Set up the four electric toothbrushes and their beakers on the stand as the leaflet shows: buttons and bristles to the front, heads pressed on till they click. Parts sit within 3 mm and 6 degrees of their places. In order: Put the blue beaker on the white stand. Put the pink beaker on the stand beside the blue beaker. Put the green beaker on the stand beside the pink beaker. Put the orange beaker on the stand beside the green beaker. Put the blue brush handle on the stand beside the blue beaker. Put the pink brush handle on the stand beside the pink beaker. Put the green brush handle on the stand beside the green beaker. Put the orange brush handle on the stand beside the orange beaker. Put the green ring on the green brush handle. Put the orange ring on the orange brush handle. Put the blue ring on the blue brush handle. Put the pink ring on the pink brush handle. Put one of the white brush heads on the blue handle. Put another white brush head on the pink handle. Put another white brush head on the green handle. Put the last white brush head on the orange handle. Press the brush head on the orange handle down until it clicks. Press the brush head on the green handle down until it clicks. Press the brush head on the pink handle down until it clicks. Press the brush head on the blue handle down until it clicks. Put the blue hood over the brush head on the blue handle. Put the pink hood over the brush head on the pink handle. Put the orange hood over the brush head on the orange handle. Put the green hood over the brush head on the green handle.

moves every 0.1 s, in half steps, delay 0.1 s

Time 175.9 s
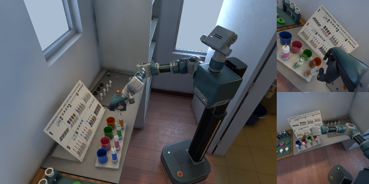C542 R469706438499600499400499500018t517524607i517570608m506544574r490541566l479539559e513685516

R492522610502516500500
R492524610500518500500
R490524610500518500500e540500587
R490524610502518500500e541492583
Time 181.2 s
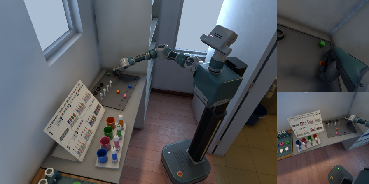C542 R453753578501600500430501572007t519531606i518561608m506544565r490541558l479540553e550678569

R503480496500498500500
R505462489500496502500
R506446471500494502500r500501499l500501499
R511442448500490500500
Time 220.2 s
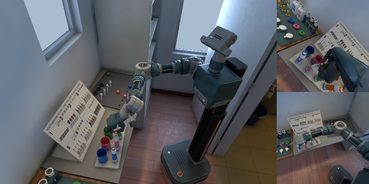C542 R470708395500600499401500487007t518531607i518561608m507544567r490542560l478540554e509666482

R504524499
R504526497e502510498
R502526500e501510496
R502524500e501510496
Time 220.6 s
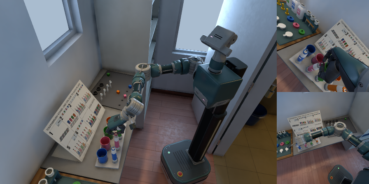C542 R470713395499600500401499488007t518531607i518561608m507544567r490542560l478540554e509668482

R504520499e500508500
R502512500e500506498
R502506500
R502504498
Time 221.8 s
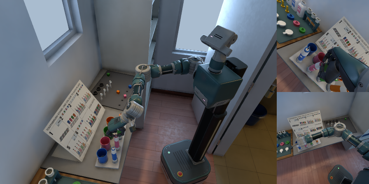C542 R470717395499600499401499488007t518531607i518562608m507544568r490542560l478540554e509670482

Rt500497501i500502500
Rt500496500i500505500m500500501r500500501l500500501
Ri499505500m500499504r500499503l501499502
Rm500499505r500499504l501499504
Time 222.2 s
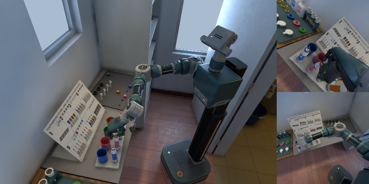C542 R470717395499600499401499488013t518527607i518565608m507544567r490542560l478540555e509670482

R502496500t499499500i499502500m499500505r500498503l501499503
R502484500t498493501i499507500r500500502l500500502
R502470502t498491501i498512501m500500502r500500502l500500501
R499466508t497487507i498514508l500500501
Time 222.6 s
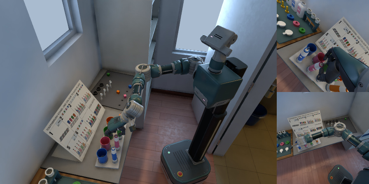C542 R470715395499600500401499488024t516520607i516574608m506544573r490540565l479539559e509669482

R496468515t498490507i499510508m500500501
R496476517
R498482512t500497502
R501490506t500499501
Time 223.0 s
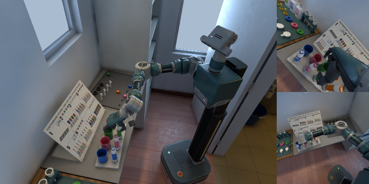C542 R469710398499600499401499488039t514510614i515584616m506544574r490540566l479539559e509667485

R502492502t501499501
hold
R502498500
hold
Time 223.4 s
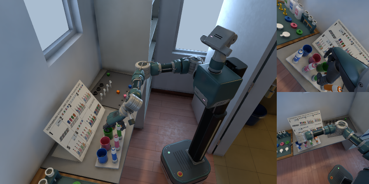C542 R469709399499600499401499488040t515509615i515584616m506544574r490540566l479539559e508666486

hold
Ri500501501
Rt500496504i499506505
Rt502488508i499514508
Rt499483507i500516506
Rt499484503i501512502
Rt501492500i501506499
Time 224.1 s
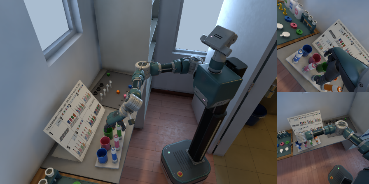C542 R469709399499600499401499488059t516497623i514599624m506544574r490540566l479539559e508666486

Rt500496499
hold
hold
hold
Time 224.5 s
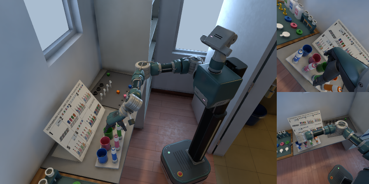C542 R469709399499600499401499488070t515488623i515601625m506544574r490540566l479539559e508666486

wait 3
R501480504500502500500t500508501i500499500
R498462512500504500500t500514501i500493500
R491452536500506500500t500517501i500490500
R482462559500508500500t500514500e494480545
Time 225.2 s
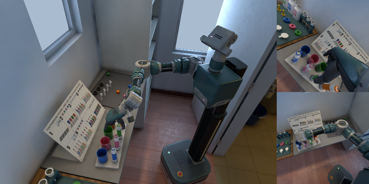C542 R468704400499600499401499490056t515498624i515595626m506544574r490540566l479539559e508664486

R471478585500512500500t500514500i500491499e497488565
R467496601500512500500t500513501i500489500e498498579
R466514607500514500500t500512500i500488500e503508584
R464522608500514500500t500510500i500488500
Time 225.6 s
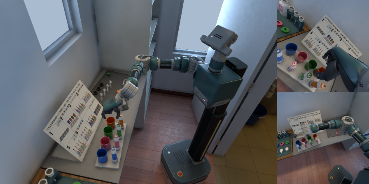C542 R461701419499600499400499497032t515516625i515582625m506544574r490540566l479539559e508662499

R464528606502516500500t500499500i500495500
R464528606502516500500t500502499i500495499m500500499r500500499l500500499
R466528605500516500500t500499500i500498500m500500501r500500501l501500500
R466528607500516500500t500503500i500496500r500500501e519510568
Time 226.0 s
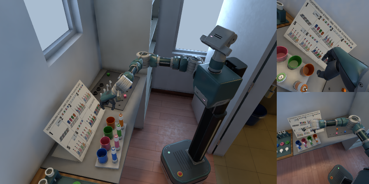C542 R453707441499600500400499509023t515520624i515573625m506544574r490540565l478539559e510665515

R464528608500516500500t500503500i500496500m500500501l500500501e520510562
R464528608500516500500i500497500m500500499e522510558
R464528606500516500500t501507499i501493499m500500497r500500497l500501498e523512553
R466528605500516500500t500499500i499500500m501500500r499500500l501500500e523506549
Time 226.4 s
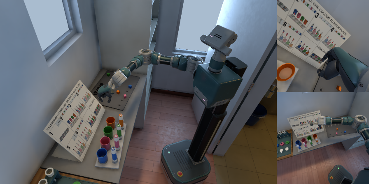C542 R444714466499600499402500521016t515525624i516568625m506544573r490540566l479539559e515668532

R466528605500516500500t500503500i500496500m500500501r500500499l500500499
R466528605500514500500t499498501i499502501r500500501l500500501
R467524597500512500500r500500501
R471524587502510500500t500499500
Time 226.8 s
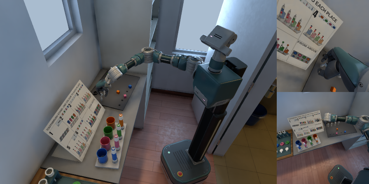C542 R437719485500600499405500530016t515525624i515568626m506543574r490540565l478539559e519669539

R477522570502508502500
R483522553500508502500
R490518534
R495514521
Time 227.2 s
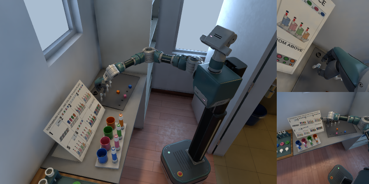C542 R432724498500600499407500535016t515525624i515569626m506543574r490540566l479539560e521671543

R499510510
R503506504500502500500
R502502500
hold
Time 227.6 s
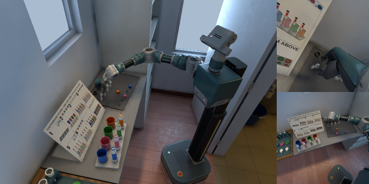C542 R431726501500600499407500536016t515525624i515569626m506543574r490540566l478539560e522672543

hold
hold
R504506497502500502500
R501514496502498502500e497498496
R501524496
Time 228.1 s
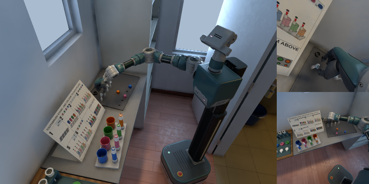C542 R431727500499600500407499536016t515525624i515569626m506543574r490540566l479539560e522672543

R502524498t500502500i500495499
R504526499t500505500i500493499
R502520500i500494500
R502510500t500504500i500496500
